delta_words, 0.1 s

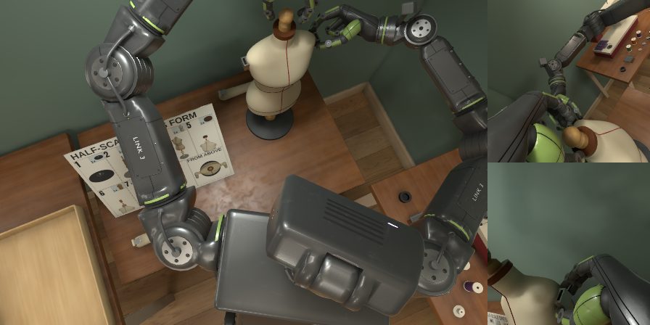R 169 698 494, -87 35 -35, -38 -1 93, 23, tips 15 26 125, 23 65 125, 7 64 125, -10 43 56, -22 42 51. L 78 568 456, -1 100 0, -100 -1 1, 45, tips 15 -17 124, 24 -76 125, 6 -77 125, -10 -40 66, -21 -39 59. Base. Camera 1109, -1 97 26, 100 1 0

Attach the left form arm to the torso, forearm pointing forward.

R right 9 up 3 away 3 open 13t500494500i500507500m500508500r500499502l500500502 L left 4 up 19 tipaway 0 close 1t500499500i500500500m500501500r500500500l499500499
